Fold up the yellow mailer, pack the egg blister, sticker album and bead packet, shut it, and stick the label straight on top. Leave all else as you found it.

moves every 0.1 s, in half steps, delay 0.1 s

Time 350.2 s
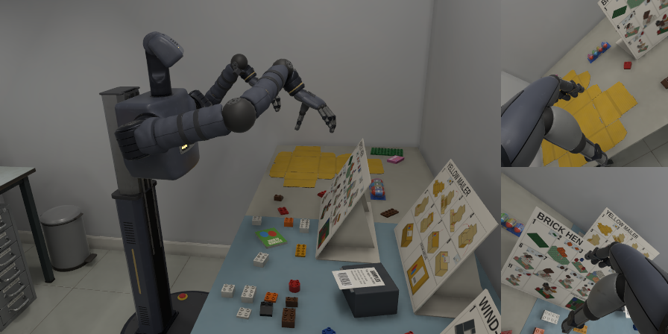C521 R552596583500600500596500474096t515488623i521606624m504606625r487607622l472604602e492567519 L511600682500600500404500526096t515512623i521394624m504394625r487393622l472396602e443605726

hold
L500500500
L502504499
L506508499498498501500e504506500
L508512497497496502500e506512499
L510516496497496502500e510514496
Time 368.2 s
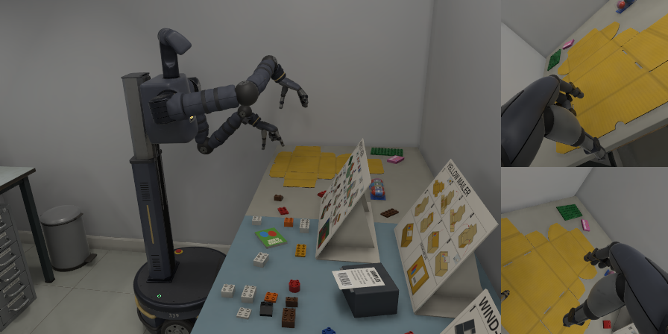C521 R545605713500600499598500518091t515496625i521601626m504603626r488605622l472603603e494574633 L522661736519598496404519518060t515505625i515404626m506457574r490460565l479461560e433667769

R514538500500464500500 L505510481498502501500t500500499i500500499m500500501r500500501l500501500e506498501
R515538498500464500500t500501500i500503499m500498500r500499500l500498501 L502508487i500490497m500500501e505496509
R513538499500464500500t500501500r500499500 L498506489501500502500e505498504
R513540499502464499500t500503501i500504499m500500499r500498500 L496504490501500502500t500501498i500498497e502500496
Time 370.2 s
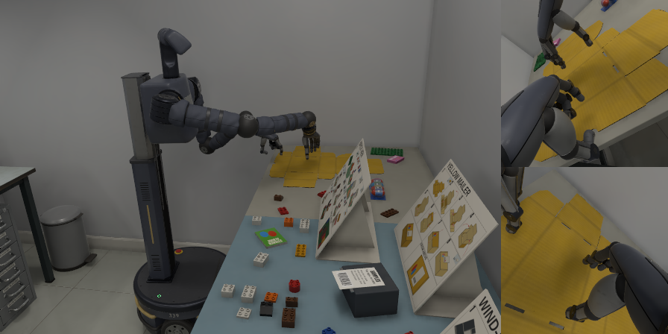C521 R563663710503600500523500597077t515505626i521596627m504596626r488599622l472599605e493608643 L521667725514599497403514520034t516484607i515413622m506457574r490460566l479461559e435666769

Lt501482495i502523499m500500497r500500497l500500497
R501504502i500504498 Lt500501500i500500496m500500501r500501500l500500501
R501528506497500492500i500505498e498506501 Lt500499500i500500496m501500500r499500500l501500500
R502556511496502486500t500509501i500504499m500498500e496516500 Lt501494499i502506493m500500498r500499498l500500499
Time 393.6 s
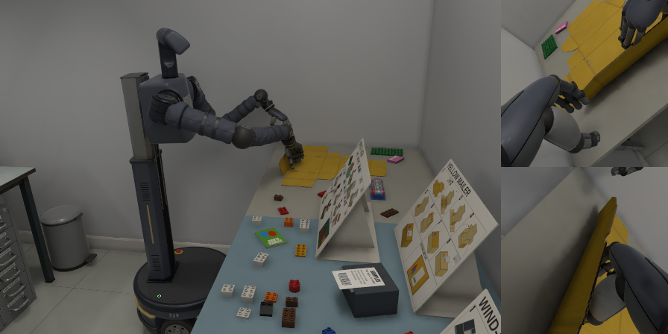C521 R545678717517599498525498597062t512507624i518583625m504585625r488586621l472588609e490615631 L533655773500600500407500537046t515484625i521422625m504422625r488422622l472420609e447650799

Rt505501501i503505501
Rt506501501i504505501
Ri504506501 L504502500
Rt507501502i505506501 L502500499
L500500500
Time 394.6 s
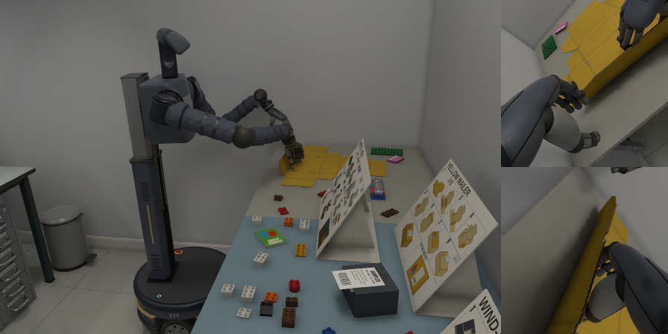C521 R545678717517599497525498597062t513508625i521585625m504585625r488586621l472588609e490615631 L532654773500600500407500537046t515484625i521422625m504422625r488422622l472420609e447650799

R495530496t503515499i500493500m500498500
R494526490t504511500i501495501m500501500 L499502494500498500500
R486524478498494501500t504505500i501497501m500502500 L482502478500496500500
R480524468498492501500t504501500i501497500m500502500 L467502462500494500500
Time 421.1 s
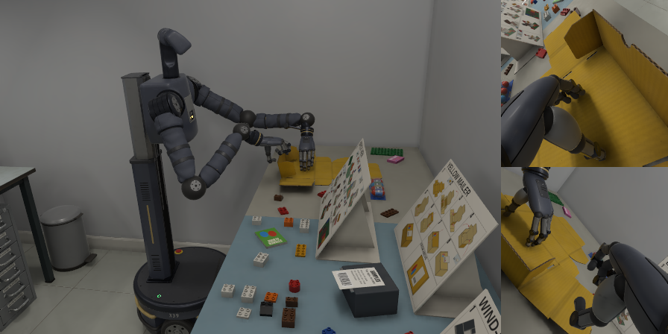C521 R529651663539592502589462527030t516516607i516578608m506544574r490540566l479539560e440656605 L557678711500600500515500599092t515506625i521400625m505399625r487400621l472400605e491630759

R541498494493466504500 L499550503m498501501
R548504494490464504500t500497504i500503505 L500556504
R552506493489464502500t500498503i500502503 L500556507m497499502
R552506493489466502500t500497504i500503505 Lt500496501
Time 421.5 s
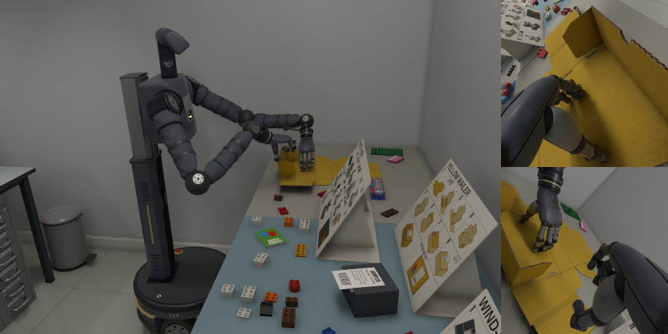C521 R535649662535593508579466550035t515512611i515581613m506544574r490540566l479539560e448647597 L557678710502600498516502599094t515509624i521400625m506402624r487400621l472400605e491630758

R552506496490466504500i500502503 Lt499495501m496498503
R553508495489466502500t500496505i500503505 Lt499494501
R553514495488466500500 Lm495497503
R554522497489466497500t500497506i500504506 L501556509t499493501
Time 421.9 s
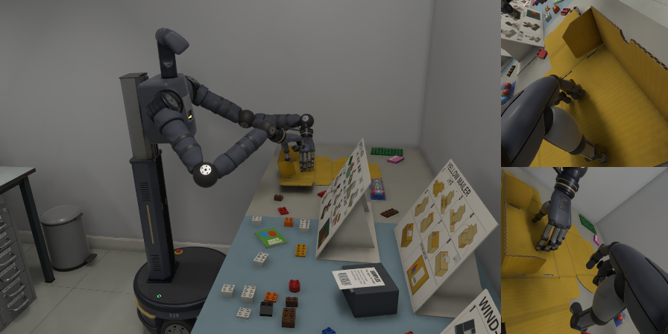C521 R545649660532594509564471571041t515509616i515585618m506544574r490540566l479539560e457638594 L557678710502600498516502599094t516510624i521400625m506402624r487400621l472400605e491630758

R558530499487466494500t500498505 Lt499492501
R560536498486468492500t500498504i500504504 Li501500500m494497503
R560538498487468494500t500497503 Lt499491502m494497503
R556540499487468494500t501496502i500503502 Li501500500m494496503
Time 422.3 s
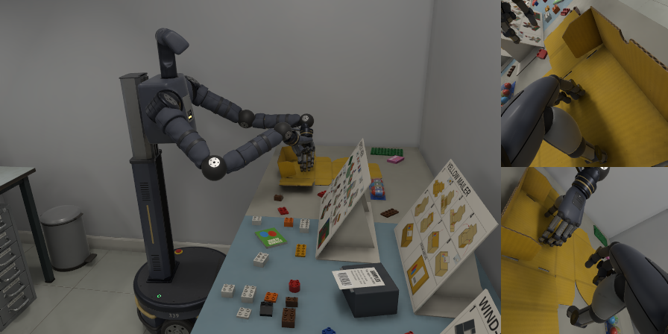C521 R555653660534594508543477587047t515505622i515590624m506544574r490540566l479539560e465633597 L557678710502600498516502599094t515509623i521400625m506401624r487400621l472400605e491630758

R553536498489470493500t501496501i500502501 Lt499490502m494496503
R542530500490478495500t500497500 Lt499490502m493496503
R528518499 Lt499490502i499500500
R515510498498498501500 L501558506506496506500t499490502
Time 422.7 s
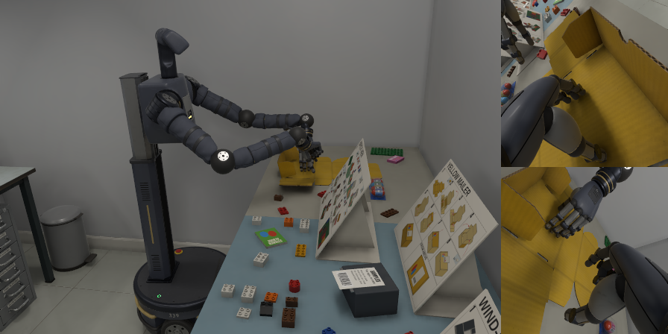C521 R564659660537593507523483596053t516501624i515593626m506544574r490540566l479539560e472630604 L557678711502600498516502599093t515508624i522400625m505400625r487400621l472400605e491630758

Lt499489502
Lm493497503
hold
hold
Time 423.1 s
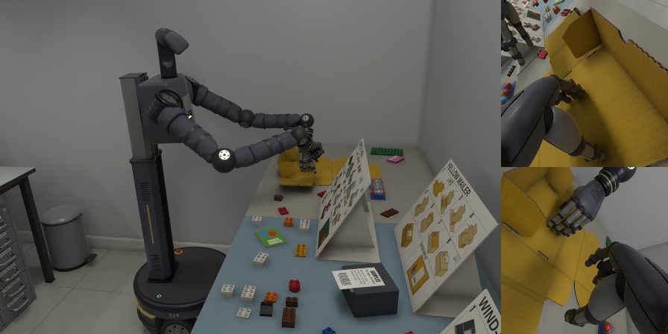C521 R564659659537592507521484596054t515500624i515593626m506544574r490540566l479539560e473630604 L557678711502600498516502599093t515507624i521400625m505400625r487400621l472400605e491630758

R512514500 Lt500489502m492497502
R513516499
hold
hold
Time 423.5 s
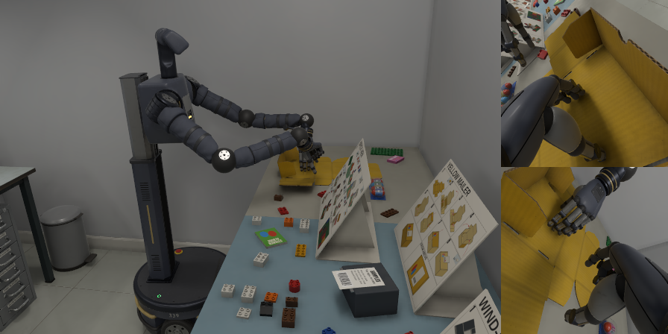C521 R564660660537593507522484596054t515500624i515593626m506544574r490540566l479539560e473630605 L557678711502600497516502599092t515507624i521400625m504400626r487400621l472400605e491630758

hold
R517516497499496503500t500503500 Lm492498501
R521524496499494503500t500512501i500490501m500500499r500500499l500500499 Lt500489502
R523528495499494503500t500503500i500498500m500500501r499500500l501500500 Lt500489503
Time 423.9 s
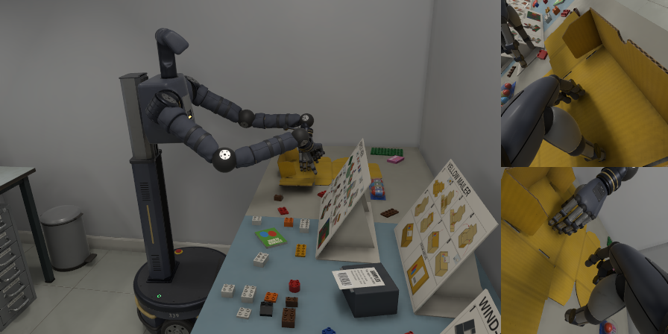C521 R565661659537593507520484597052t515501624i515593626m506544574r490540566l479539560e474630605 L557678711502600497516502599092t514507624i521400625m504399626r487400621l472400605e491630758

R523528495499496503500t500503496i500497498r500500501l501500500
R523528495499496503500t500501492i500500495m500500501r500500501l500500501 L502558503t500488503
R523528495498496504500i500496492 Lt500493502i500501501m497500502
R525526494498494504500t500502494i500496492 Lt500491502i500505501m501503501
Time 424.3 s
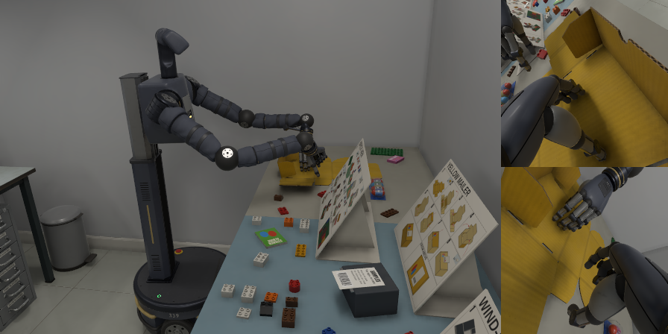C521 R567665658536593508517485597042t515508619i515587623m506544575r490540566l479539560e476629608 L557678711502600497516502599092t515506625i521400625m502399625r487400621l472400605e491630758

R523528495498494504500t500505491i500496492 Lt500484503i500509502m502506501
R521532496499496503500t500506491i500496492 Lt500475503i500513501m501508501
R521538499499496503500t501506492i501496492 Lt499476503i499511501m500507501
R517556504499496503500t500503499i501496497 Lt499479503i499510501m500506501
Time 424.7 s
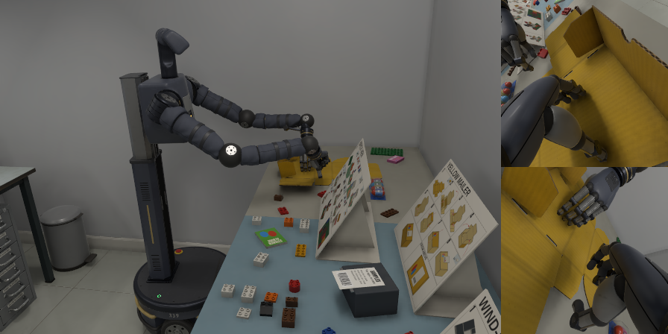C521 R570669657534594509513486598034t515514609i515581612m506544575r490540566l479539560e479628612 L557678710502600498515502599092t516508624i522402626m504400624r487400621l472400605e491630758

R514570508t500509498i501491498m500500497r500500498l500500498 Lt499481503i499508502
R512566511t500500499i500499500m500500499r500500499l500500499 Lt499484503i499507502m500505502
R512548516t500505498i500495498m500500499r500500498l501500499 Lt499487502i499505501m500504501
R512528519t500496500i500504499m500500501r500500501l501500501
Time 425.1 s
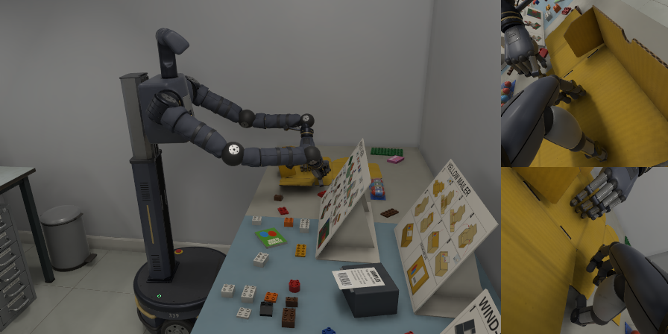C521 R571681659533594509512487598026t516519607i516575609m506544573r490540565l478539559e480629619 L557678710502600498515502599092t516507625i522402626m505399624r487400621l472400605e491630758

R512514519m500500501 Lt499484503i499507501m500505502
R512512519 Lt499485503i499506501
R511512521t501498500 Lt499488503i499504501m500504502
Lt499489502
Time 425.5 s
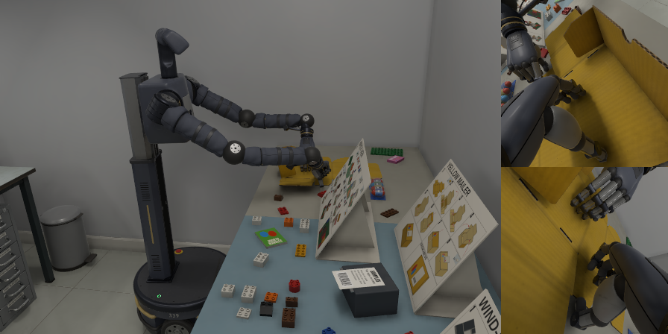C521 R572682663533594508512487598031t515515607i516578608m506544574r490540566l479539560e482629622 L557678710502600498515502599092t516508624i522402626m504400624r487400621l472400605e491630758

R509512511 Lt499487502i499505501
R509502511 Lt499486503
R507492512t501502499 Li499505501
R508480514 Lt499487502i499504500
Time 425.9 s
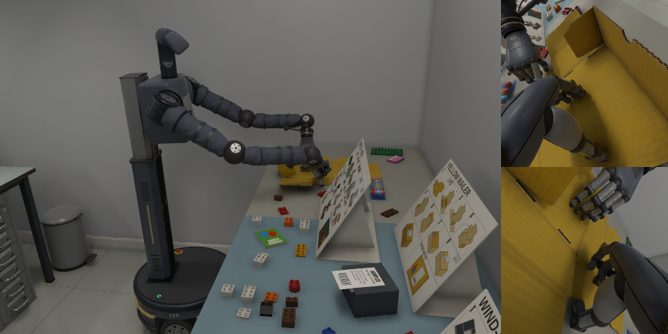C521 R572681664533594508512487598033t516513608i516578608m506544574r490540566l479539560e482628623 L557678710502600498515502599092t516508624i522402626m505400624r487400621l472400605e491630758

R508476516t501504498 Lt499486502
R509472523t501505498 Li499505501
R511472529 Lt499486502i499504501
R512474538t500505497 Lt499489502i499502501m499502501
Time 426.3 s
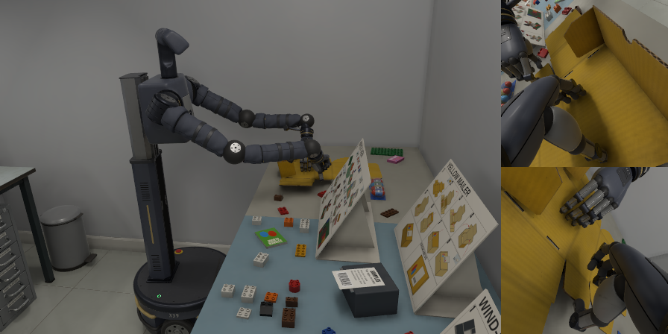C521 R573674665533594508512487598032t516514608i516578608m506544574r490540566l479539560e482627621 L557678710502600498515502599093t516509624i522402626m505400624r487400621l472400605e491630758

R513480544t500505497 Lt499491502i499501500
R513488548t500505498 Lt499493502m499501501
R513496544e508490514 Lt500494501i499500500m500501501
R507500512 Lt500495501
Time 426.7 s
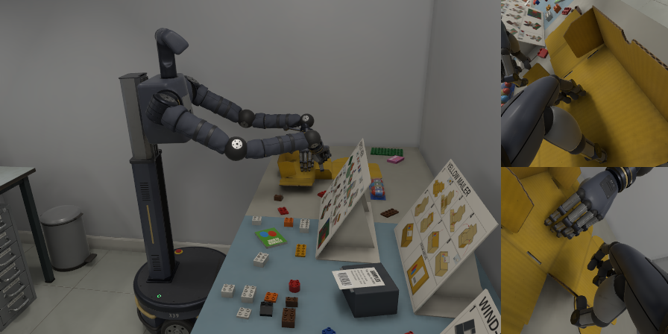C521 R574666672534594508512487598027t515519606i516578608m506544574r490540566l479539560e484625623 L557678710502600498515502599092t515509624i521402626m504400624r487400621l472400605e491630758

R503500475t502499500 Li500499500
R505492455510506501500t502498500 Lt499496501
R506486456519510500500t500497501
R509492466525512499500t500497501 Lt499497501
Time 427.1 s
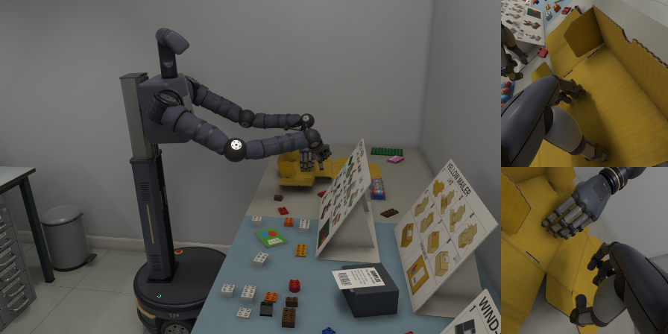C521 R573664667534593512514483597027t517519606i516578608m506544574r490540566l479539560e483625619 L558678710502600498515501599093t516508624i522402626m505400624r487400621l472400605e491630758

R513496471528514497500
R513498475530516495500
R514498477530516495500
R514498477528516497500 Lt499495501i499501500
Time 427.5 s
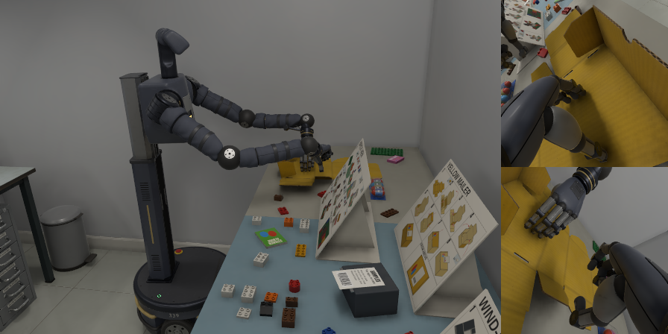C521 R574661662539588527523462590029t516517607i516578608m506544574r490540566l479539560e477630613 L558678710502600498515502599092t516508624i522402626m505400624r487400621l472400605e491630758

R513498475528516497500 Lt499493501
R512500478528516497500
R513502483524512497500 Lt499494501
R511504491513508499500 Lt499495501i499500500
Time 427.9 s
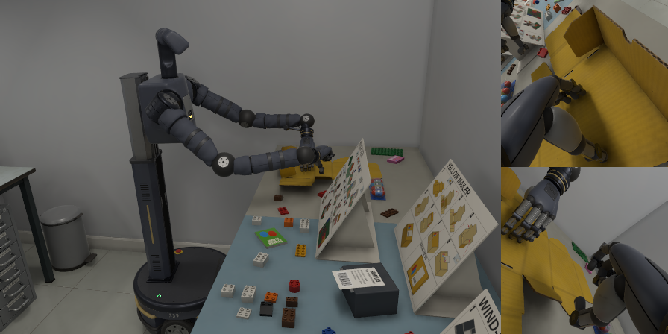C521 R575658657546580540531444577029t516517607i516578608m506544574r490540566l479539560e472636611 L558678710502600498515502599093t516509624i522402626m505400624r487400621l472400605e491630758

hold
Lt499496501
Li499499500
Lm499501501
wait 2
R508508502 Lt499497501
hold
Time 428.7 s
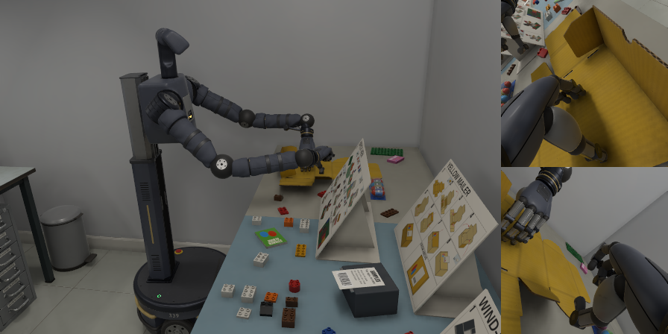C521 R575658656547578541533441574029t516517607i516578608m506544574r490540566l479539560e470638611 L557678710502600498515502599093t516509624i522402626m504400624r487400621l472400605e491630758

hold
hold
Lt499496501i499500500
Rt500498504i500503505m500500504r500500501
Rt503491512i500512513m499501520r500498512l500499504
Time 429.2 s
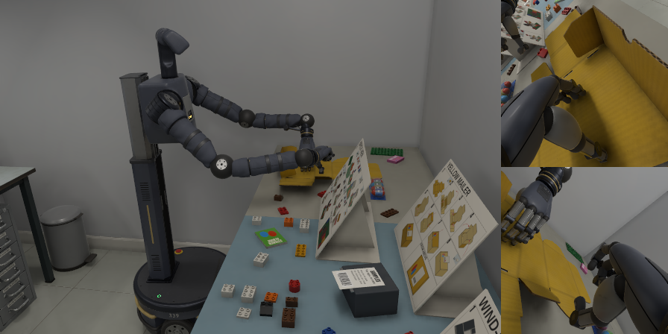C521 R575658657547578541533441574030t516516607i516578608m506544574r490540566l479539560e470638611 L557678710501600498515502599092t516508624i522402626m504400624r487400621l472400605e491630758

R510508501t500482516i502521516m498522542r498508537l500500525
Rt497476512i504523510m498555545r497539553l497523545
Rt499482505i505513503m499554529r495565541l491557540
Rt499489500i503505500m500539509r497558518l492564517
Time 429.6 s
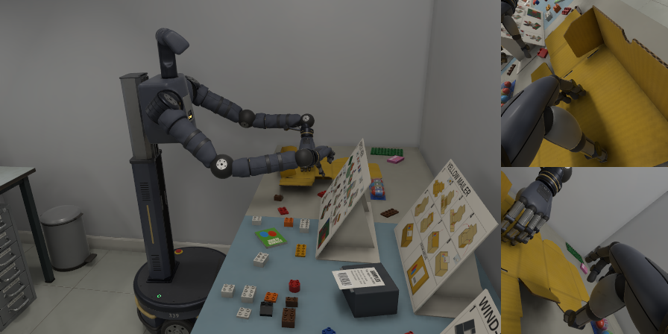C521 R575658657547578541533441574081t516495624i519603624m504577623r487559615l478547597e470638611 L557678710501600498515502599092t516508624i522402626m504400624r487400621l472400605e491630758

Rt500496499m500518500r501528501
Rr502511498l500516494
Rl501505497
L498558508t499492501i499502500m500502501
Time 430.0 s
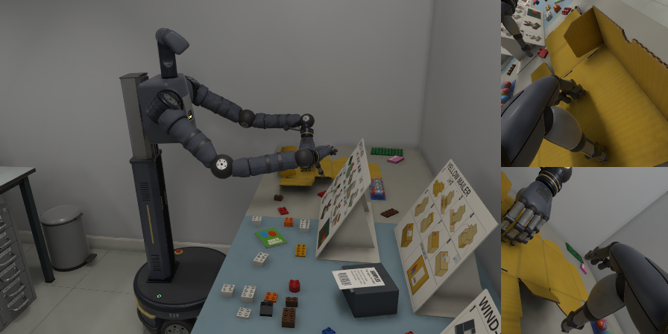C521 R575658657547578541533441574096t515488623i521606624m504606625r487604622l471603603e470638611 L557678710501600498515502599092t516508624i522402626m504400624r487400621l472400605e491630758

L498560508
L498562508
Lt499493502i499501501
R510510501 Lt499493502m499501502
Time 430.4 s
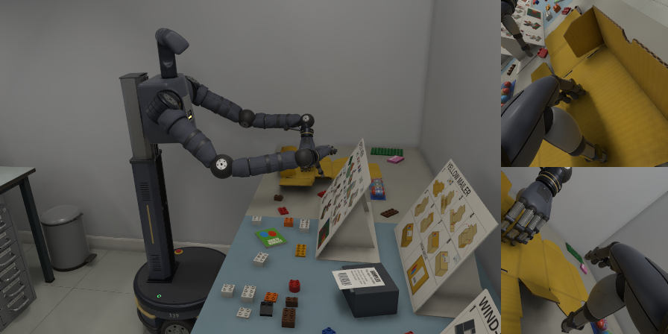C521 R575657657547578541533441574096t515488623i521606624m504606625r488606622l472603603e470638611 L557678710502600498515502599093t516509624i522402625m505400624r487400621l472400605e491629758

Lt499494501i499500500
Lt499494501
Rt500502501i500498501m500497500r500497500l500499500 Lt499489502i499502500m500502501
R512514500 Lt499490502
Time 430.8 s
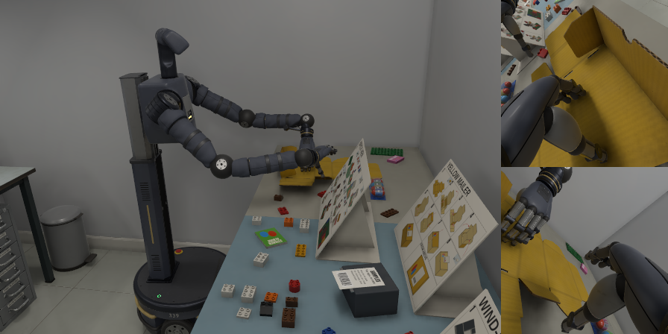C521 R575658657547578541533441574096t515488623i521606624m504606625r488606622l472603603e470638611 L557678710502600498515502599093t516509624i522402626m505400624r487400621l472400605e491629758

R511522498t500505501i500496501m500497500r500497500l500498501 Lt499492501i499501500
R511524498t500504501r500497500 Lt499493501i499500500m499501501
R509524499t500516503i500492502m500494500r500495500l499499501 Lt499494501
R511524498t500504500i501501499m500495500
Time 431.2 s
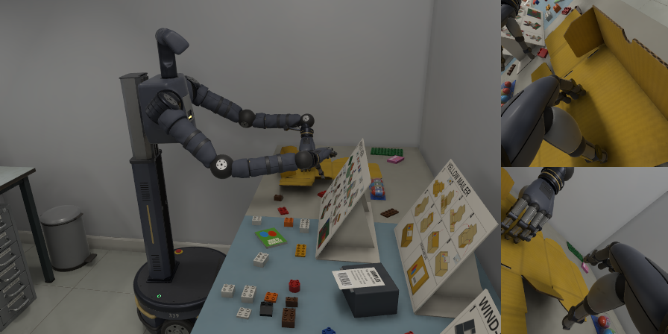C521 R575660656547578541533441574093t515493624i520598627m504603625r488602622l473598605e470639612 L558678710502600498515502599093t516509623i522402626m505400624r487400621l472400605e491629758

R511526498m500495500r500495500l499498501 Lt499495501
R511524498m500496500r500496500l500498501 Li499499500
R511524498t500502499i500501498m500495500r500495500l500497501
R511524498t499501499i500497498m500495500r500495500l500497501
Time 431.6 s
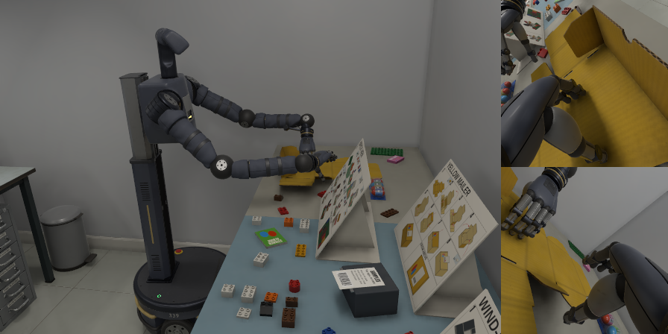C521 R575663656547578541533441574083t516497625i521595627m504596625r488596622l472596606e470639613 L558678710502600498515502599093t516509623i522402626m505400624r487400621l472400605e491629758

R511526498t499504500m500495500r500495500 Lt499496501
R509526499t500504500i500494499m500495500r500496500l500497502 Lm499500501
R509524499t500504500m500495500r500495500l501494502
R511524498501498502500t500504500i500495500m500495500r500495500
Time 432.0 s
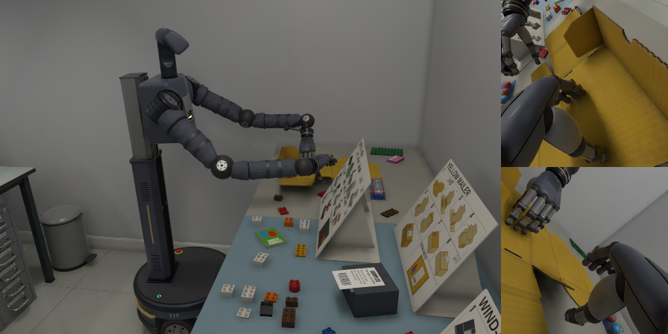C521 R574667656547578541533441574073t515502625i521590625m504590625r488590622l472593608e470640614 L558678710502600498515502599093t516509623i522402626m504400624r487400621l472400605e491629758

R511524498t500507500i500495500m500495500r500495500l500495501
R511524498t500504500i500495500m500495500r500496500l499500499
R509526499t500506500i500495500m500495500r500495500l499502499
R510524501i500495500m500495500r500495500l499503498
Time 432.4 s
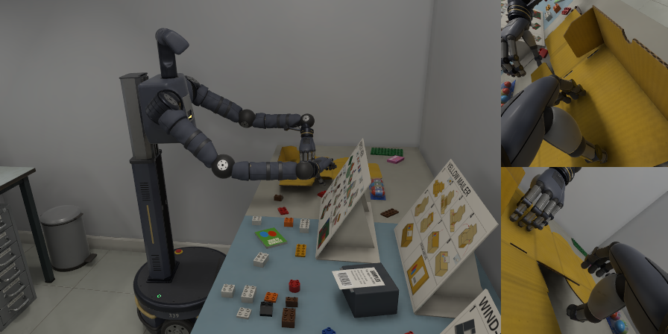C521 R575670655547578542532441574061t515508625i521584625m504583625r488584622l473583611e471640615 L558678710502600498515502599093t516509623i522402626m504400624r487400621l472400605e491629758

R510524505t500504500i500495500m500495500r500495500l499500498
R513522518t500504500i500496500l499498498
R516518530499502503500t500504500l499506498
R523504540494506509500t500504500l500509499
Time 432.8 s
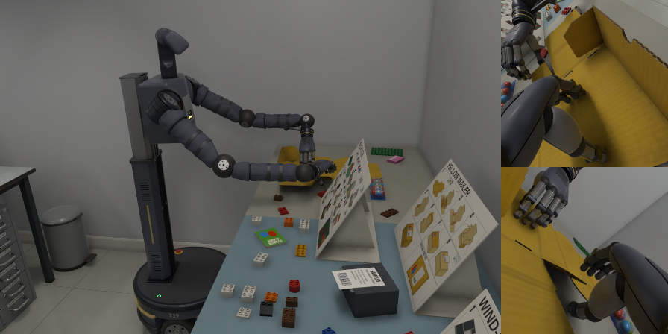C521 R575673658547578542532441574051t515512625i521578625m504578625r488579622l473581609e471640617 L558678710502600498515502599093t516509623i522402626m504400624r487400621l472400605e491629758

R527490547485510514500t500509499i500494499m500497499l500501500e514486500
R527474551480512517500t500502500i500499500m499500500l501496500e519474493
R526468554480512517500t500501500m500499500r500499500l500497500e527468498
R526474564482514516500t500498500l500495500
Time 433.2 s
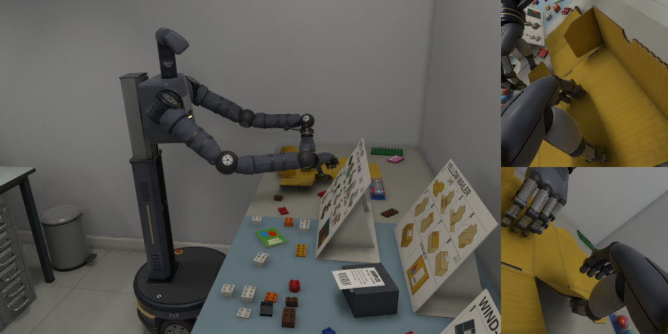C521 R578669667542586530543453577044t515518624i521575625m504577625r488579622l473584609e474637618 L558678710502600498515502599093t516509623i522402626m504400624r487400621l472400605e491629758

R526488569483516515500i500498500m500497500r500497500l500497500
R523504563494516509500t501510499i500495500m500498500r500493500l500489500
R516516549506516501500t502524495i500488498m500495499
R510526536510514496500t503536490i500483496m500493498
